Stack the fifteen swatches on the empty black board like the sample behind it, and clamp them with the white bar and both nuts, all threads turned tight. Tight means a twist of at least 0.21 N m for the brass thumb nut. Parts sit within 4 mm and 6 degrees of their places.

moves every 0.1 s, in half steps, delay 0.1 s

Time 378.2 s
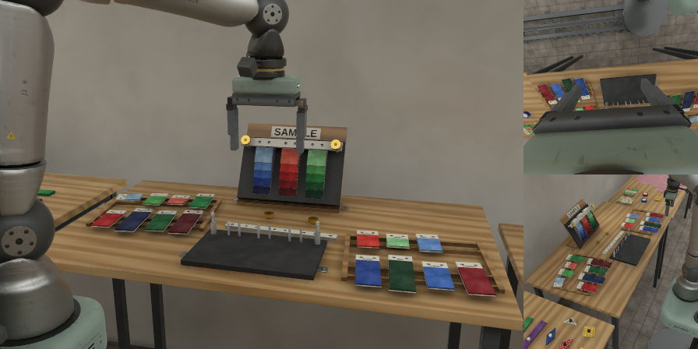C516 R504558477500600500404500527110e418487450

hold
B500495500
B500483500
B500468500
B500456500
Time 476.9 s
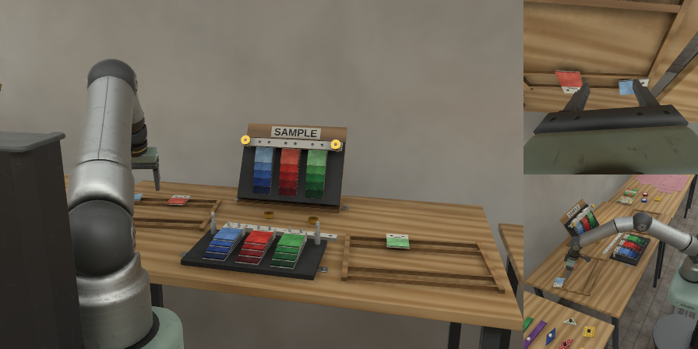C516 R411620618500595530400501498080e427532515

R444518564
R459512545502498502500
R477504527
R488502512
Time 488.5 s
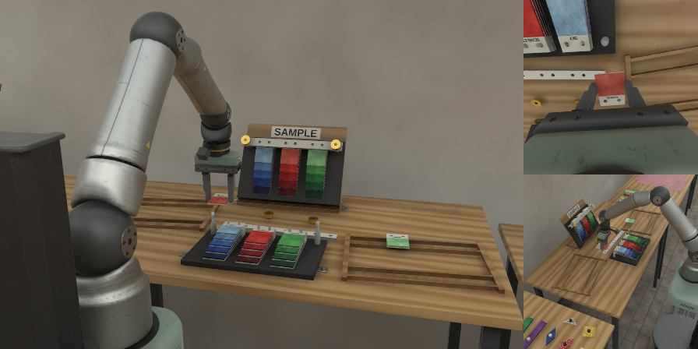C516 R475614572501600506403500522051e455509495

R561500416500504500500
R563502416
R564508418500502500500
R558514426498502500500
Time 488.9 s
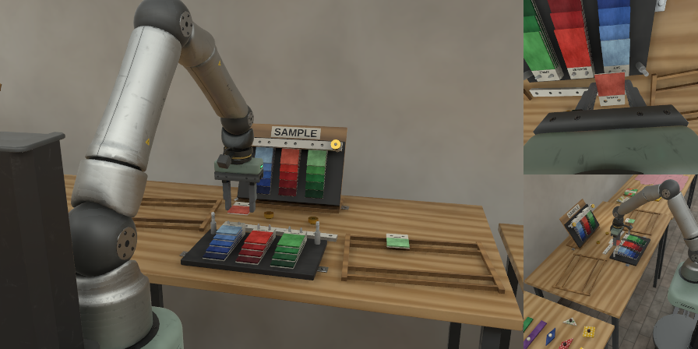C516 R489615553501600506403499525051e460503484

R550516436
R537514453
R521508473500502500500
R510504490
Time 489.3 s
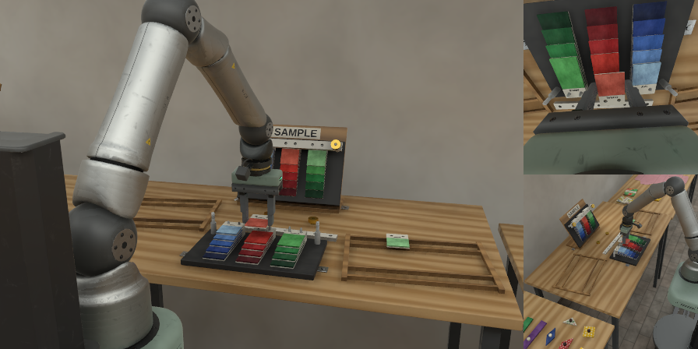C516 R499618541501600506403499526051e464500479

R502502496
R500502498
hold
hold
hold
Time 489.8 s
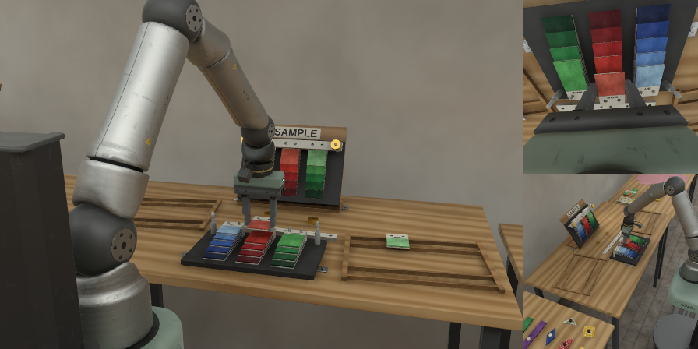C516 R500619540501600506404499526051e465500478

R500506500500500498500
R500512500
R500514500
R500514500
R500516500
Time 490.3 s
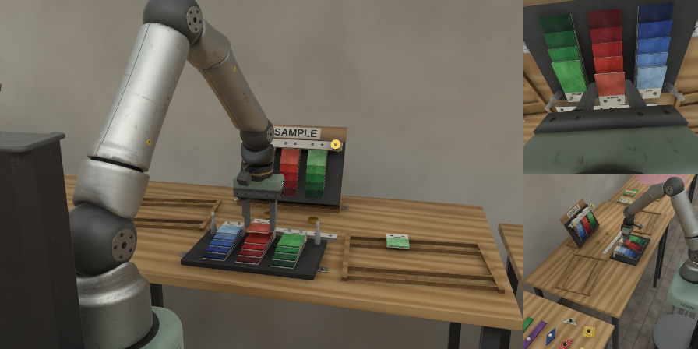C516 R500621540502600506404500526051e465501479

R500514500
R500510500
R500506500
hold
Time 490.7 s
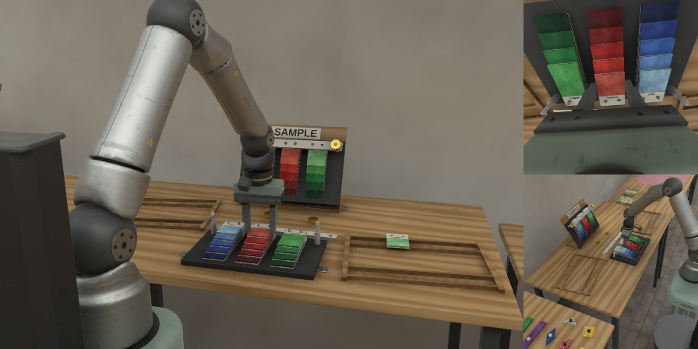C516 R500624540502600506404500526051e466502481

hold
R500502500500500500510
R500502500500500500509
hold
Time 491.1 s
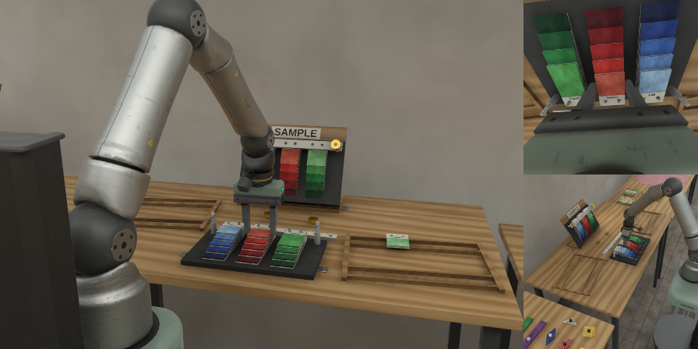C516 R500624540502600506404500526061e466502481

hold
R500488500
R500468500
R522460501
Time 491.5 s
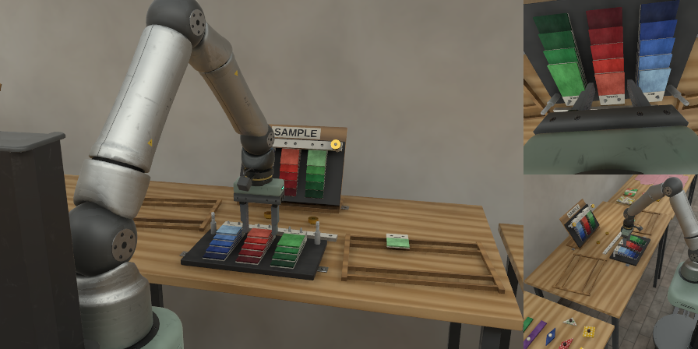C516 R500622540502600506404500526060e466502480

R562466502
R590474501498498500500
R600476501
R602482503498498500500
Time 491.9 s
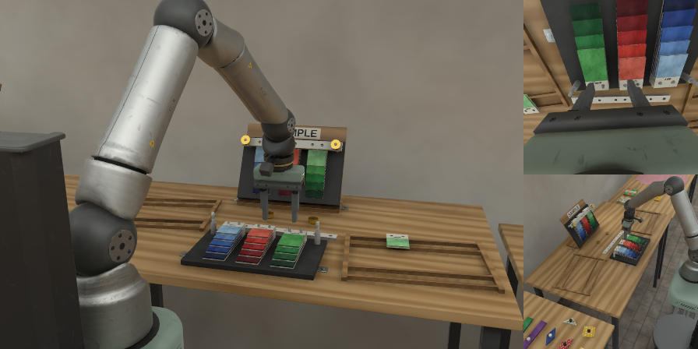C516 R514615541502600505403500525060e469502478

R604490503496496500500
R604498503
R602506503498498500500
R602516503498498500500
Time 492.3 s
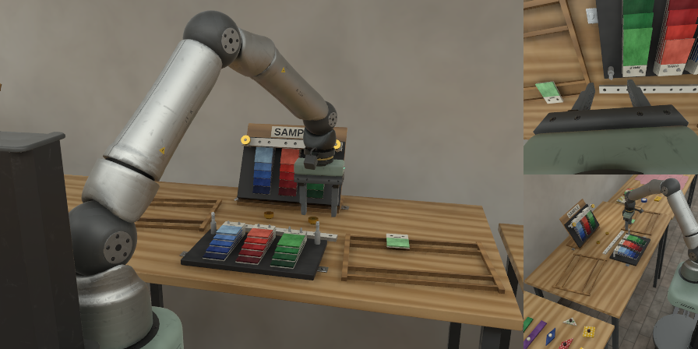C516 R538613541501600503403500523060e481510482

R602522503498498500500
R602526501498498500500
R600528503498496500500
R598528503
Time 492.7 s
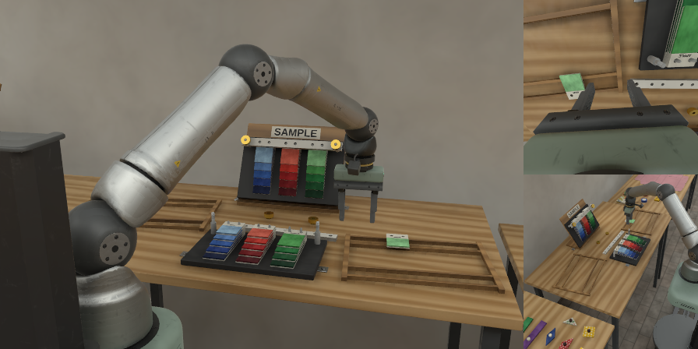C516 R560618542500600501402500521060e495524486

R598528503
R582524501500498498500
R558518502
R536508503
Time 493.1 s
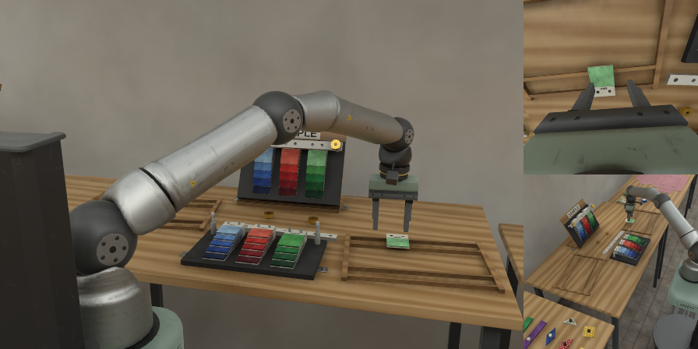C516 R580624543500600500402500520060e508545489

R516502502500500500500
R504500502
hold
hold
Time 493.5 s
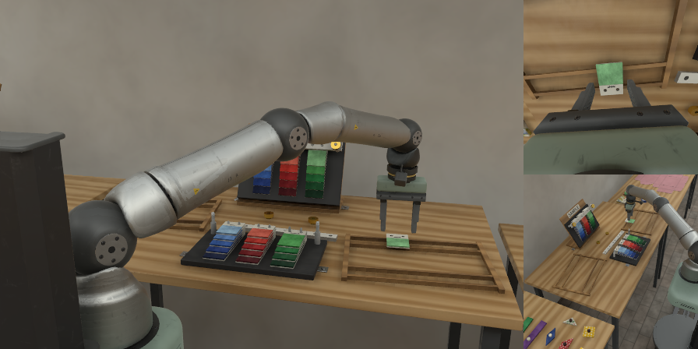C516 R583624543500600500402500519060e511553489

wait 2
R500518500
R500532500
R500532500
R500520500
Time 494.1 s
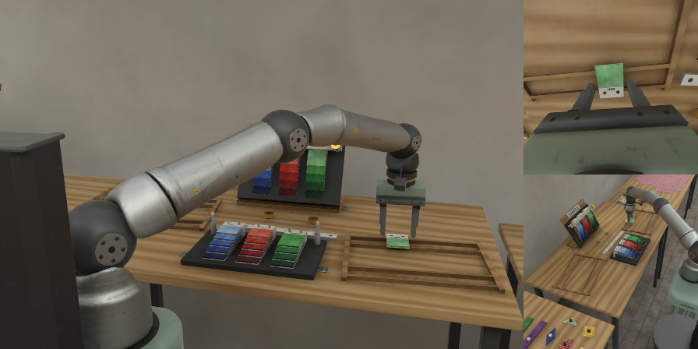C516 R583628543500600500402500520060e511554490

R500510500
R500504500
hold
R500500500500500500486
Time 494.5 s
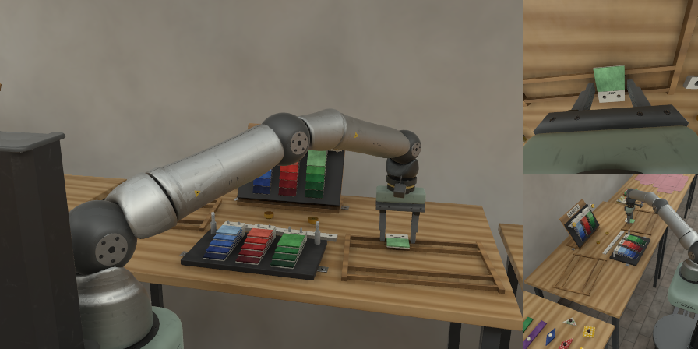C516 R583631543500600500402500520060e512555490

hold
hold
hold
R500498500
R500478500
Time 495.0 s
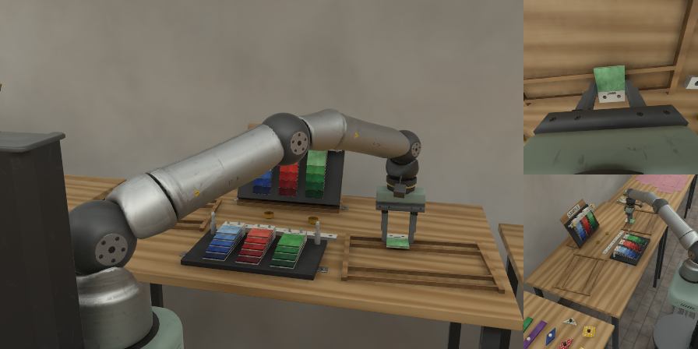C516 R583631543500600500402500520051e512555490

R494458498
R466450497500502500500
R434452496
R416448495
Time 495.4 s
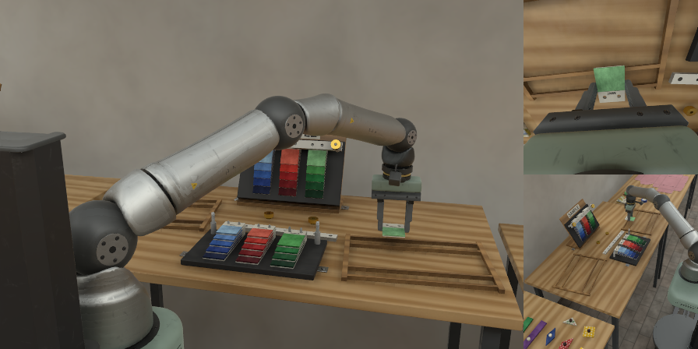C516 R578622543500600500402500520051e509547489

R414450493498502500500
R412454493498504500500
R410458493
R406464493500502502500
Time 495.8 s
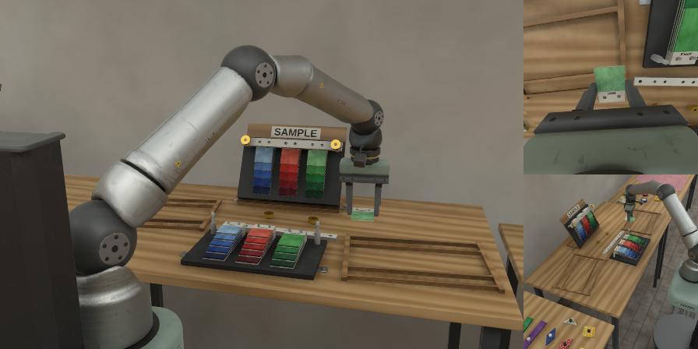C516 R558611541501600500402501522051e496524486

R406476493500504502500
R404486493
R402496493500502500500
R404512493500502502500
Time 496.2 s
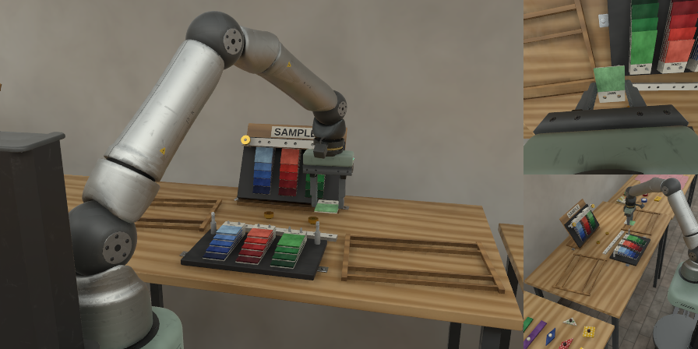C516 R537607539501600500403501524051e482510481

R412528493498502502500
R440544496498502500500
R466550499500502500500
R486538498
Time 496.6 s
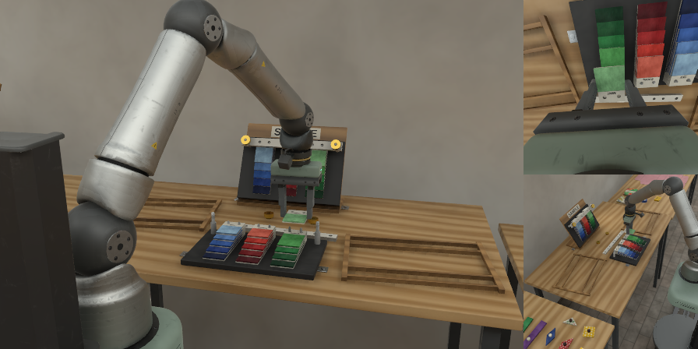C516 R521614538501600500403501526051e473504479

R496520498
R500508500
R500504502
hold
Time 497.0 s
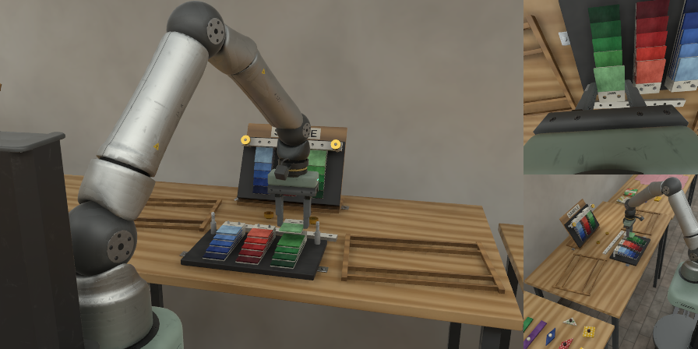C516 R519618538500600500403500526051e474506481

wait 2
R502506500
R502512500
R502516500
R500516500
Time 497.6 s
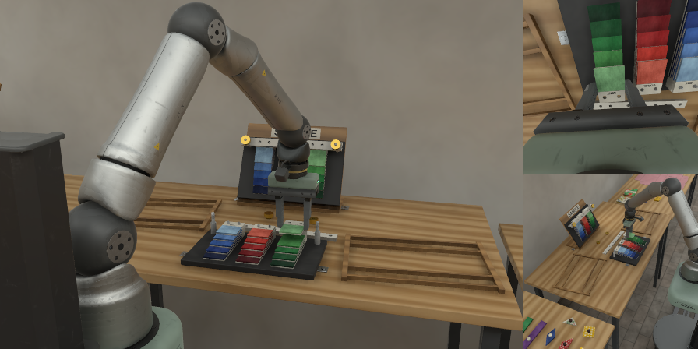C516 R520620538500600500403500526051e474506482

R500516500
R500514500
R500510500
R500506500
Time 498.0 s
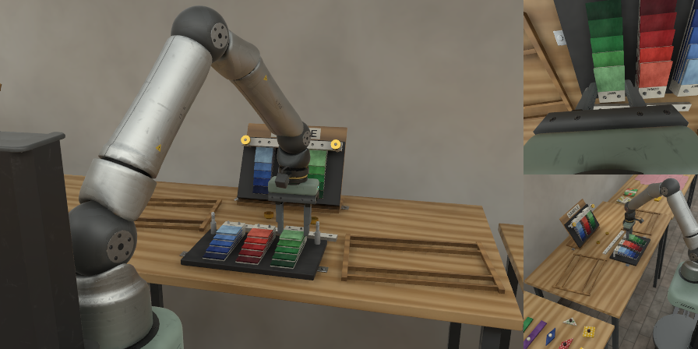C516 R520623538500600500403500526051e476508483

hold
hold
R500502500500500500510
R500502500500500500509
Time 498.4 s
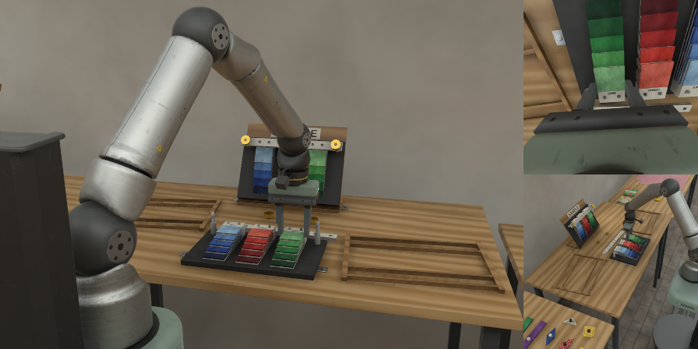C516 R520624538500600500403500526053e476508483

hold
hold
R500490500
R500470500
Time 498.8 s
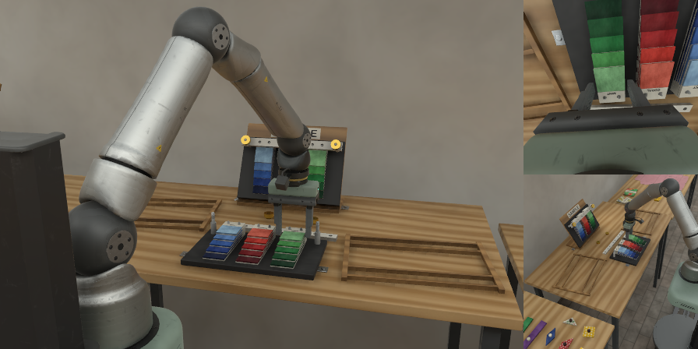C516 R520624538500600500403500526060e476508483

R495462522500492500476
R484472563500474500500
R477488587500448500500
R477498585500418500500
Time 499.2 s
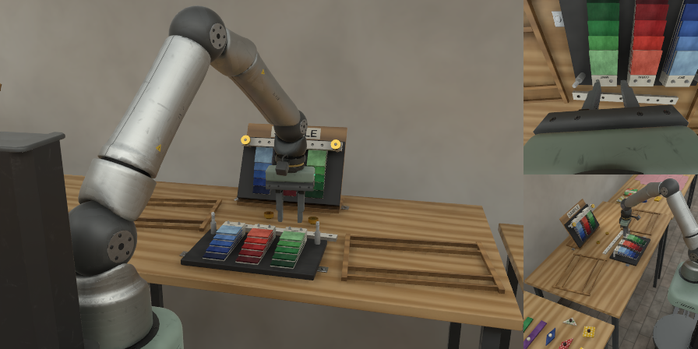C516 R517617547500600500401500512036e474508484

R482510569500400500500
R488522554500394500500
R491528538500396500500
R493532524500398500500
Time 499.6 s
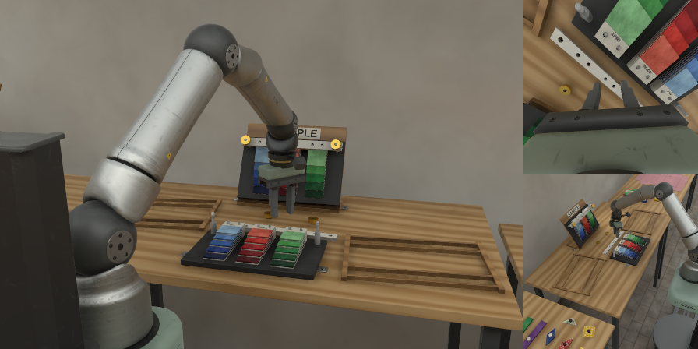C516 R513620561500600500420500440036e479515490

R494528516502414500500
R498518510502440500500
R500510504500466500500
R500504502500486500500
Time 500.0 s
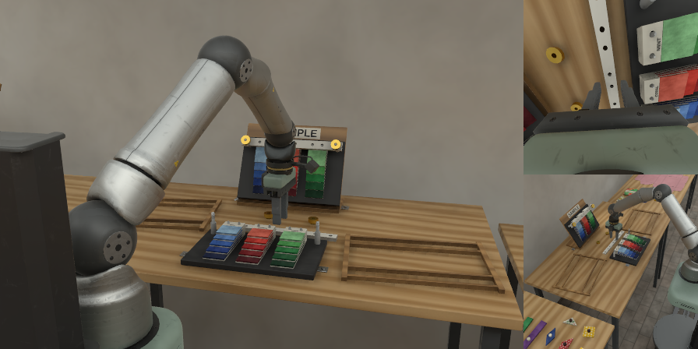C516 R513625564500600500465500406036e485520491

R498502500500496500500
R500500498
hold
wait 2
R500520500
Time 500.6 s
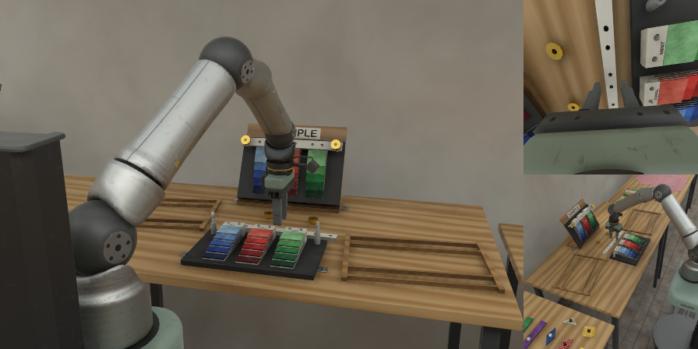C516 R512626564500600500469500405036e486521491

R500538500
R500536500
R500522500
R500512500
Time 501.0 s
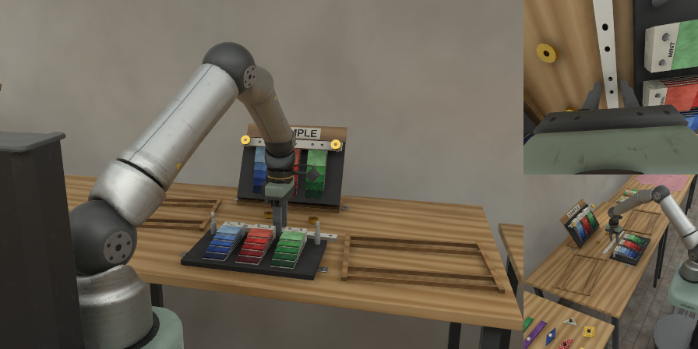C516 R513632564500600500469500405036e487523493

R500506500
hold
R500500500500500500481
R500500500
